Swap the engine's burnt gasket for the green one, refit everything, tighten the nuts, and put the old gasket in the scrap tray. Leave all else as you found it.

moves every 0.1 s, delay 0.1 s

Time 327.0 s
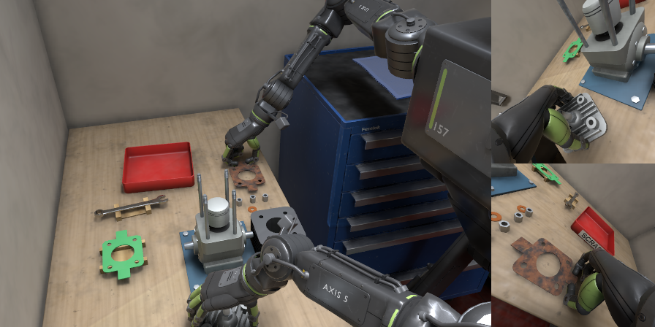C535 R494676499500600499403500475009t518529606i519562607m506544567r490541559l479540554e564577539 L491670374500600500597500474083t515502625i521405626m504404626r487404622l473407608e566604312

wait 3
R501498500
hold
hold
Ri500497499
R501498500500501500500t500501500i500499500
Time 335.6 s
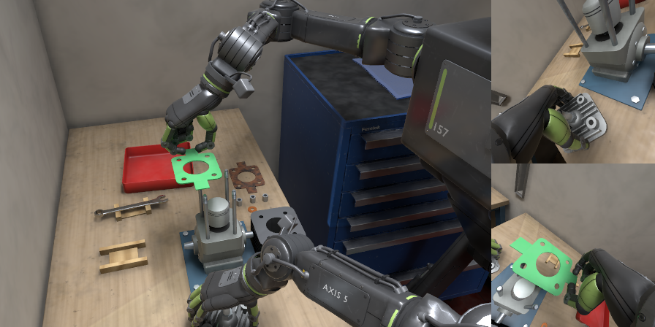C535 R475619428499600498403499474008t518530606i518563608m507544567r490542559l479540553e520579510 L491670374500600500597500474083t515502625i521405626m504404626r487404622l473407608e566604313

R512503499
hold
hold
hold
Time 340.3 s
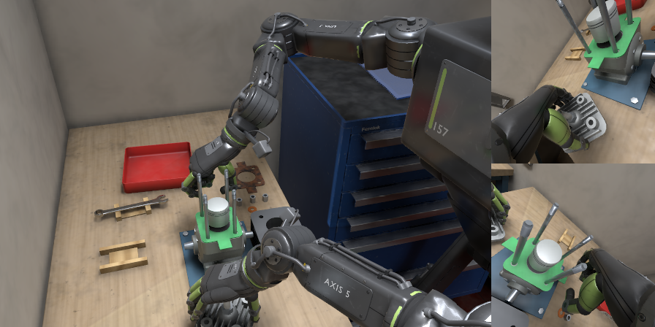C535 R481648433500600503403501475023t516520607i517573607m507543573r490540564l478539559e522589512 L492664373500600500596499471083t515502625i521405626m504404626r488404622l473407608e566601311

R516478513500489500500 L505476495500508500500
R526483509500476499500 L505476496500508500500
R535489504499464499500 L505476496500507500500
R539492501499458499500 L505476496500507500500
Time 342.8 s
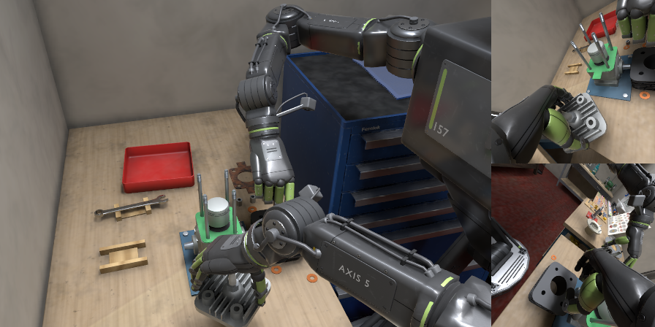C535 R515643420500600499525499403022t516521606i517573607m506543574r490540566l478539559e525585515 L495645370500600500586500449083t515502625i521405626m504404626r487404622l473407608e570589304

Rt501473514i501536507m498527535r499508527l501498514
Rt500457507i503546501m497565538r496545548l497520540
Rt497454492i505541494m499579521r496578537l492562540
Rt496468487i504523492m500558502r499582511l489584510
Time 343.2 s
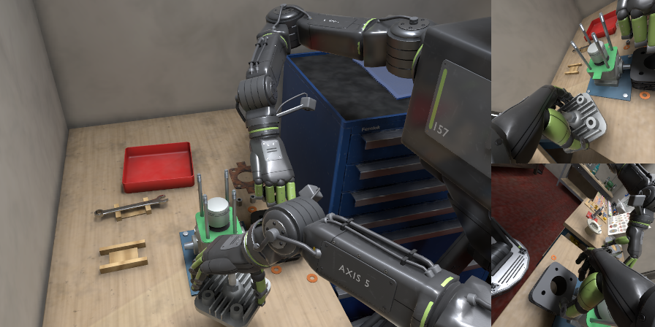C535 R515643420500600499525499403075t517496620i517606615m504567609r489548594l479538576e525585515 L495645370500600500586500449083t515502625i521405626m504404626r487404622l473407608e570589304

Rt498484489i502510495m500527494l494564489
Rt500493494m500511495l499529483
Rt501498497r500506496l501509492
R501502499t501507507i500489510m500491508r500489509l502498502
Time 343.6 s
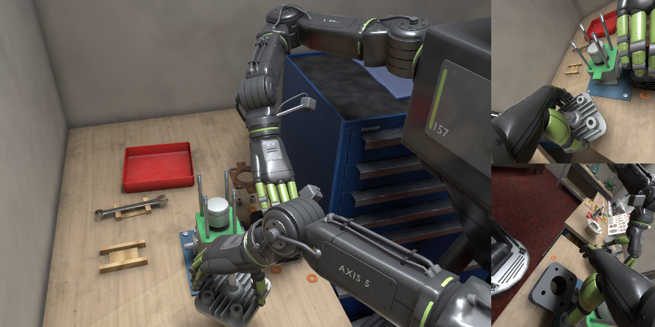C535 R515643420500600499526499403096t514464607i521629607m504626611r487629606l470620589e525585515 L495645370500600500586500449083t515502625i521405626m504404626r487404622l473407608e570589304

R502507500t501512509i500488510l502496504
R503514500500501501500t500512509i500491507l501495505
R503521500500502501500t500503502i500495503l500497503
R503524500500502500500t500499499
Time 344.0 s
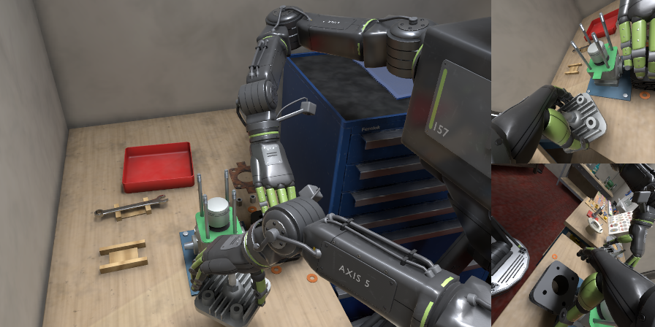C535 R515647420500600499525499403096t515473615i521619616m504619618r488619614l472616593e525586515 L495645370500600500586500449083t515502625i521405626m504404626r487404622l473407608e570589304

R503523500
R502520500500501500500t500501500
R502515500t500503502
R502510500t500501501i500498501m500499501
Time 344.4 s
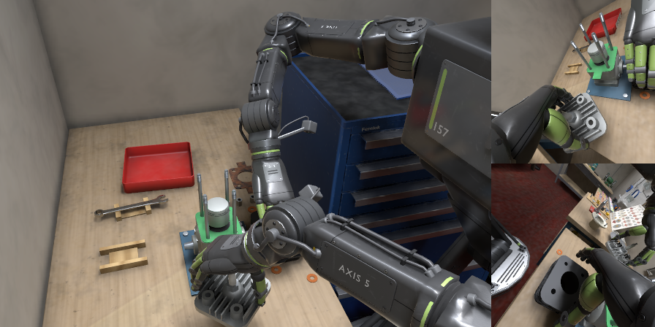C535 R516658420500600499523499403096t515473615i521617617m504618619r488618615l472615594e524590514 L495645370500600500586500449083t515502625i521405626m504404626r487404622l473407608e570589304

R501506499t500504502i500496502m500498501
R501503499t500501501i501500500m500500499
Ri500501499m500501499
Ri500502499
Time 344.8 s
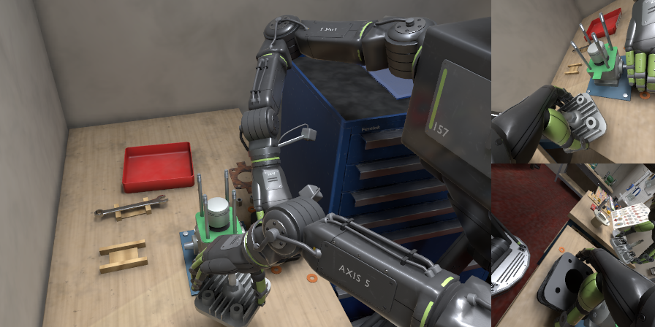C535 R516661420500600499522499403096t515477617i521615619m504616619r488618615l472615594e524591514 L495645370500600500586500449083t515502625i521405626m504404626r487404622l473407608e570589304

hold
hold
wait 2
R502498500
hold
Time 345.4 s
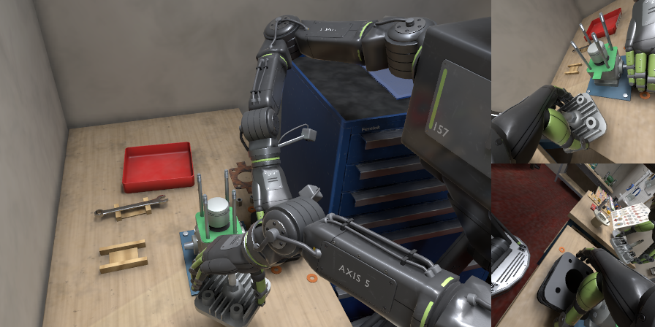C535 R516661420500600499522499403096t515477617i521617618m504618618r488618615l472615594e524591514 L495645370500600500586500449083t515502625i521405626m504404626r487404622l473407608e570589304

hold
hold
Rt500509505i500488507m500489507r500488507l500489508
Rt500513506
Ri500486507m500488506r500488505l500490507
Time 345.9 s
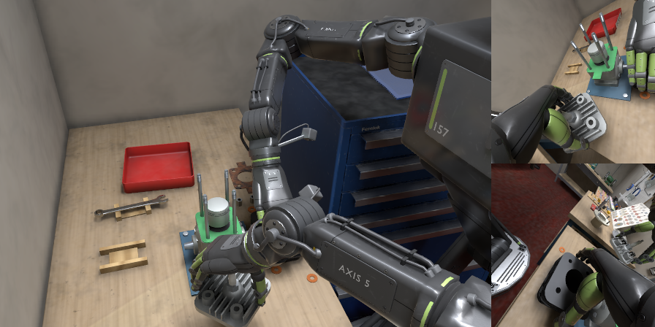C535 R516661420500600499522499403096t515478618i521615619m504616620r488616616l472613596e524591514 L495645370500600500586500449083t515502625i521405626m504404626r487404622l473407608e570589304

Rt500505502i500497501r500495501
Rt500503501m500495500l500498501
Rt500511503i500493503m500499500r500498501l501497502
Rt501527506i500484505m500494501r500495501
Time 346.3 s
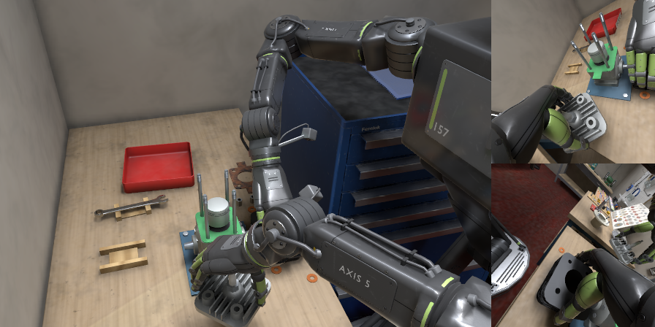C535 R516661420500600498522498403096t515483621i521610622m504606625r488606621l472603603e524591514 L495645370500600500586500449083t515502625i521405626m504404626r487404622l473407608e570589304

Rt501542504i499476506m500489501r500493502
Rt501545503i499474506m500487501
Rr500492502
Rt501539504i500477506r500492502
Rt501532504i500480505m500489501r500493502
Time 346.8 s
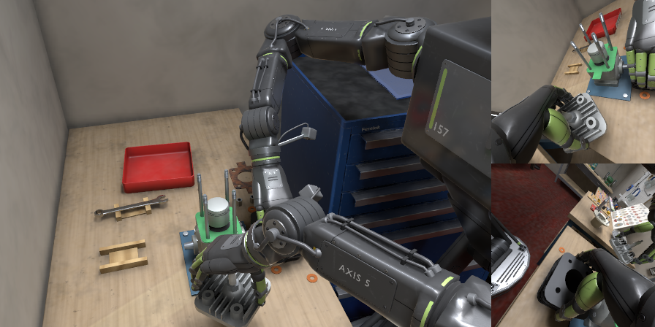C535 R516661420500600498523498403096t515487622i521609623m504606625r487606621l472600604e524591514 L495645370500600500586500449083t515502625i521405626m504404626r487404622l473407608e570589304

Rt501529504i500482505m500490501r500494502
Rt501527505i500483505m500492501
R501499500t501526505r500495501
R502498500
R502496500r500496501
R502493500
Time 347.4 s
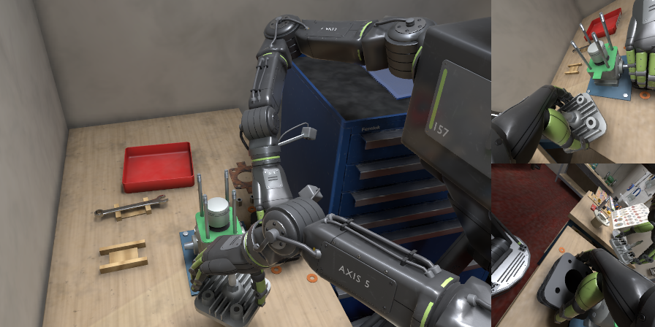C535 R516661420500600499523499403096t515485622i521609623m504606625r487606622l472600604e524591514 L495645370500600500586500449083t515502625i521405626m504404626r487404622l473407608e570589304

R502491499
R502490499
R502492499
R502494499t500524504i499486504r501495501
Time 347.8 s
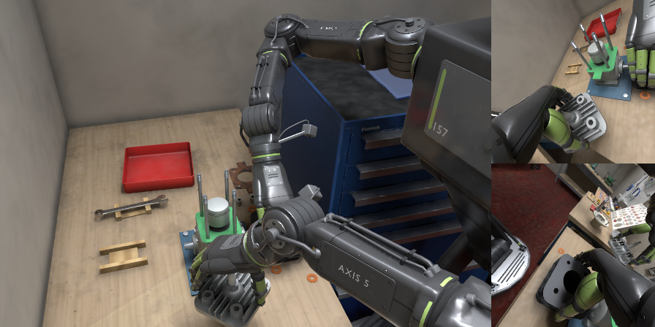C535 R516659420500600499522499403096t515487623i521607624m504606625r487606622l472600604e525590515 L495645370500600500586500449083t515502625i521405626m504404626r487404622l473407608e570589304

hold
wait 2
Rt500512503i500494502m500496501r500498501
R501497500t500499500i501500500m501500500r499500500
R501499500t500498499i500502498m500502499r500502499l500502499
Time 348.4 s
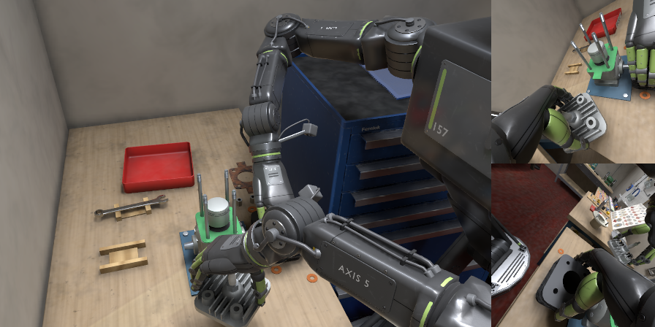C535 R516658420500600499522499403096t515487623i521607624m504606625r487606622l472600604e525590515 L495645370500600500586500449083t515502625i521405626m504404626r487404622l473407608e570589304

R501502500t500497499i500505497m500504498r500504498l500503498
R501504500t500493496i500512493m500509494r501508495l500507496
R502505500501501500500t500492495i500508496m500507496r500507496l500506496 Lt499469500i501514501m500510500
R502505500t500495496i500501499m500504498r500504498l500507495
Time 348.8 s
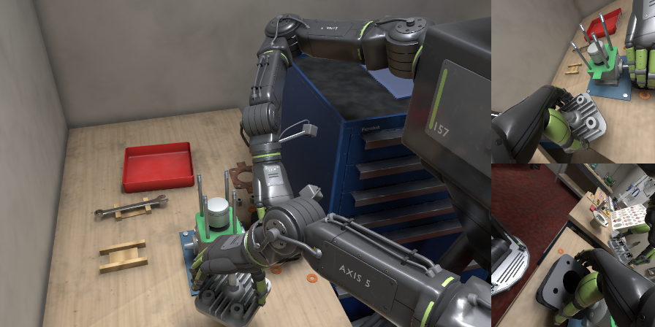C535 R516659420500600499522499403096t516483621i521612621m504610623r487610620l473602603e525591514 L495645370500600500586500449083t515502625i521405626m504404626r487404622l473407608e570589304

R502505500t499500500
R501504500m500499501
R501502500t500502500i500499501e499499500
Re499498500
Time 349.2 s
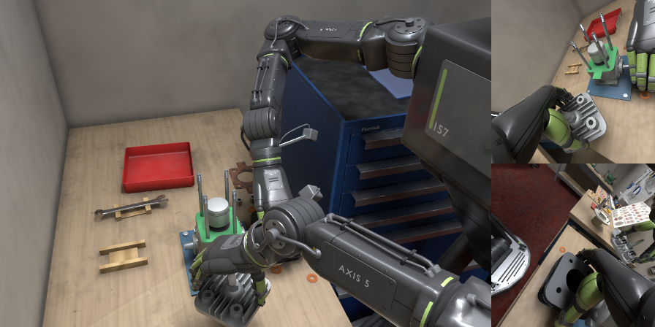C535 R516661420500600499522499402096t515479619i521614619m504614621r487614618l473606601e525592514 L495645370500600500586500449083t515502625i521405626m504404626r487404622l473407608e570589304

hold
hold
hold
Rt500511506i500488506m500488504r500488504l499490506
hold
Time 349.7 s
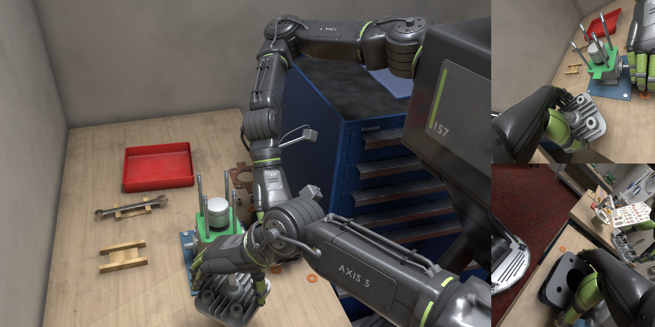C535 R516662420500600499522499402096t515480619i521613620m504614621r487614618l473606601e524591514 L495645370500600500586500449083t515502625i521405626m504404626r487404622l473407608e570589304

Rt500511505i500498501m500488503r500489503l499490505
Rt500504501i500494502m500503499r500498501l499502499
R501501503500501500500t500523506i500487505m500501500r500498500l500505498
Rt500541506i499478506m500497500r500497501l500506497
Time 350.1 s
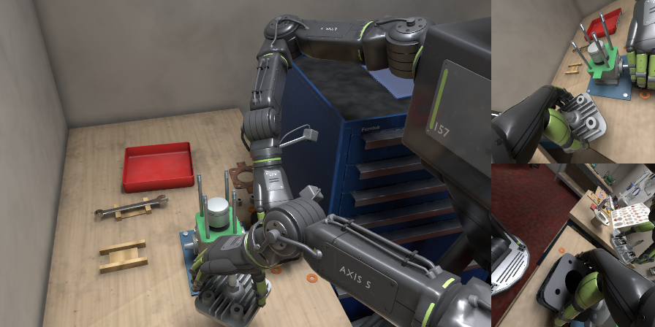C535 R516661420500600499522499402096t516480620i521612622m504604625r487604621l472598606e524591514 L495645370500600500586500449083t515502625i521405626m504404626r487404622l473407608e570589304

Rt500543505i499477506m500492501r500496501l500502499
R501501501t501541504i499476506m500491501r500493502l500501499
Rm500490501l500499501
Rt502540503i500475506m500489501l500498501
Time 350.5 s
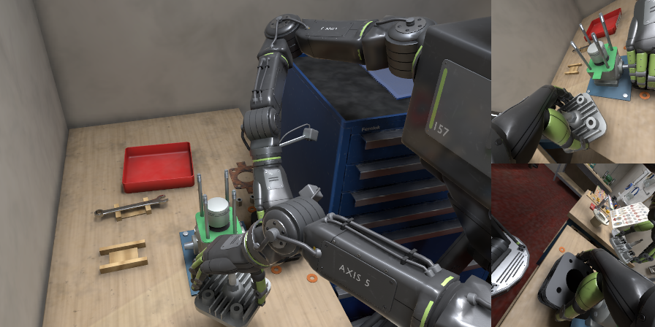C535 R516661420500600498521498402096t514487622i521610622m504607624r487607621l473602603e525591514 L495645370500600500586500449083t515502625i521405626m504404626r487404622l473407608e570589304

hold
Rt502543502i499474506m500488501
Rt502544502r501491502l499503499
Rt502545502i499473506m500487501
R501500499l499500500
R501499499l500497501
R502497499
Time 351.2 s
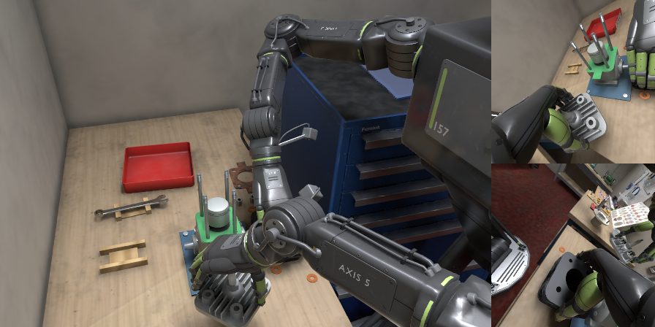C535 R516661421500600499522499402096t515487623i521610622m504607624r487607621l472601604e525591514 L495645370500600500586500449083t515502625i521405626m504404626r487404622l473407608e570589304

R502495499l500502499
R502494499
R502492499500500501500
R502491499
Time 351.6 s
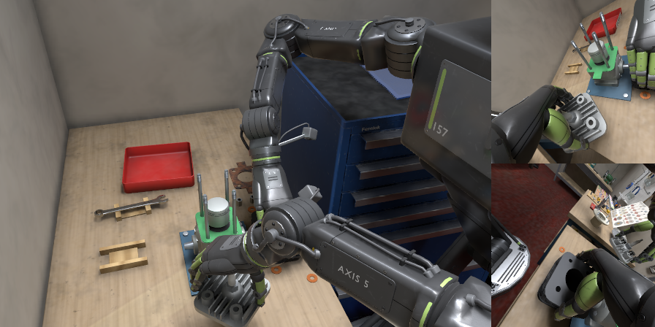C535 R516661421501600499521499402096t516488623i521610622m503607624r487607621l472600605e525591514 L495645370501600500586500449083t515502625i521405626m504404626r487404622l473407608e570589304

Rt498544502m501486502l500498501 Lt500470500i499515501r500506501
hold
hold
hold
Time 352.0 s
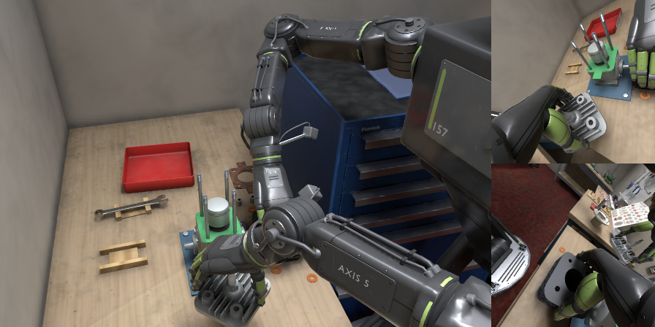C535 R516660421500600499521499402096t517488623i521610622m504607625r487607621l472600605e525590515 L495645370500600500586500449083t515502625i521405626m504404626r487404622l473407608e570588304

R502493499t496544502m501486501 L501502500500498500500
R503493499500499500500 L500507501500496500500
R504493499500498500500 L500514503500495500500
R505493500499498501500 L499518504500493501500
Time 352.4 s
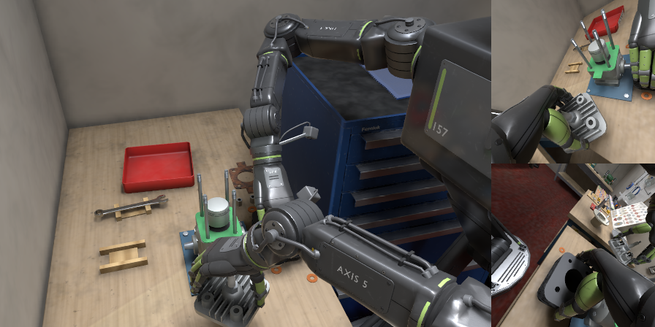C535 R517660421500600499522499402096t516488623i521609623m504607625r487607621l472599605e525590514 L495647370501600500588499452083t515502625i521405626m504404626r487404622l473407608e569590304

R506494500499497501500 L498520504500492501500
R506495500500497500500 L498520504500492500500
R506495500500498500500 L498520503500492500500
R505496500 L498519503500493501500
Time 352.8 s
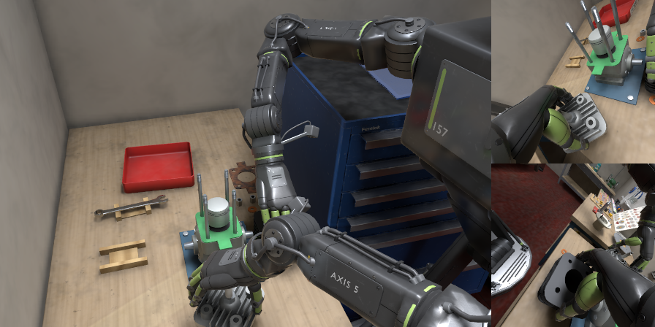C535 R518660421500600499526499403096t515488623i521609623m504607625r487607621l472599605e525591515 L493657372501600500593500462083t515502625i521405626m504404626r487404622l473407608e568596307

R504497500500499500500 L499518504500493501500e495511510
R503499500 L499516503500494500500
R502501500 L499511502500496500500r501505500
R502502501t501544502i500474506r500490502 L500507500
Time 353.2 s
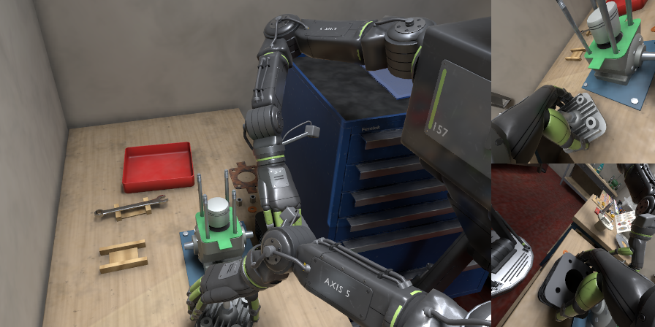C535 R519660420500600499527499404096t514488622i521609623m504607625r487607621l472599605e524591514 L492666374500600500596500472083t515502625i521405626m504404626r487404622l473407608e566601311

R502503502 L501505500
L501504500
R502503503 L501502501
L501501501
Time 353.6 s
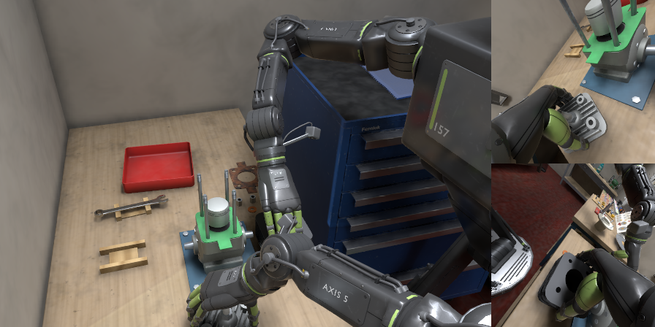C535 R519660420500600500527500404096t514488623i521610622m504608625r487607621l472599605e524591514 L491669373500600500597500474083t515502625i521405626m504404626r487404622l473407608e566603312

hold
hold
R501503504499501500500t501531504i500480506m500489501r500492502 L501500500t500477501i500511501m500508500r500504501
Rt500511503i500493503m500496501r500497501 L501499500500501500500t500492501i500504501m500503500r500501500
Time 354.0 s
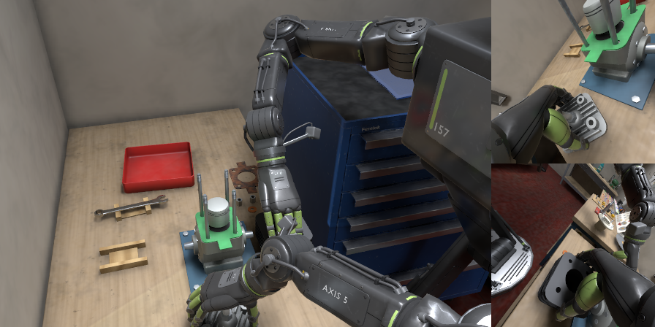C535 R519660420500600500527500404096t514488623i521610622m504608625r487607621l472599605e524591514 L491670374500600500596500474083t515502625i521405626m504404626r488404622l473407608e566604313

Rt500499500i500500499m500501500r500501500l500501500 L502499500500500500500t500501500i500499500m500499500r500499500l500499500
Rt500498499i500502498m500504498r500503499l500502499 Lt500503500i500497500m500497500r500497500l500497499
R502501503t500497499i500506497m500505497r500505497l500504497 L501497500t500505500i500498501m500495501r500496500l500495498
R502499503500499500500t501489494i500510491m500512491r500509494l500514491 L501495500t500508498i500491498m500491499r500492500l499490495
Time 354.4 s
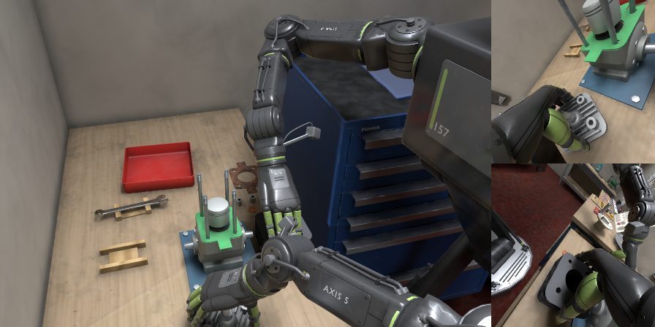C535 R519660420500600499526499404096t514485622i521613621m504610624r487609620l472600605e524591514 L491670374500600500596500474089t515506624i521402626m504402626r487402622l473405607e566604312

R502495502t500489494i500511491m500507495r500509495 L501491500i500493498r500492500
R502490501t500494496i500505495r500506497l499512492 L501487500t500503499r500494499l499494497
R501482500501501500500t501499499i500497502 L501476499
R501476501502504500500t501501500 L502466499500499500500
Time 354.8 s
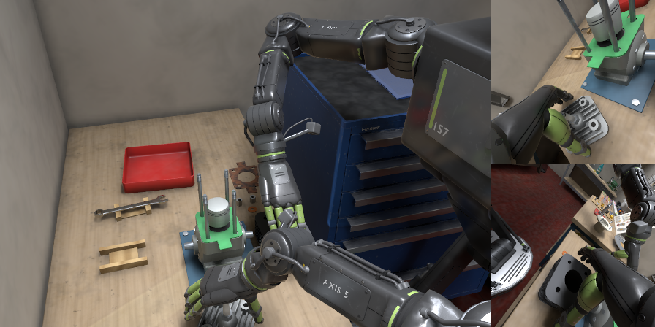C535 R519657421500600499527499404096t514475616i521623613m504618618r487619615l472613596e525590515 L491666374500600500596500474096t515512623i521398625m504394625r487394622l472397603e566603312

R500477505506513500500t501501500i500495503r500499500 L503462501500497498500l500499499e495478497
R499481510510524499500e503487505 L505463502500494496500e492476501
R498484514514532499500e501488503 L510470506500484490500
R498487516516537499500e498491500 L516480509500474483500
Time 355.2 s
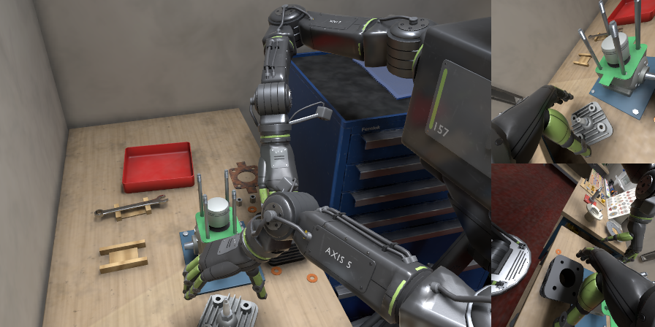C535 R519648425502599510502510401096t515476616i521617617m504618618r487618615l472615595e526586517 L493650374505600500598495482096t515512623i521398625m504394625r487393621l472398604e564594310

R496489517516540496500 L520487511501467478500
R495489518516540493500 L521488511502464477500
R495489518515540491500 L522489510506464478500
R496490517514540490500 L524491510510464479500e495502509
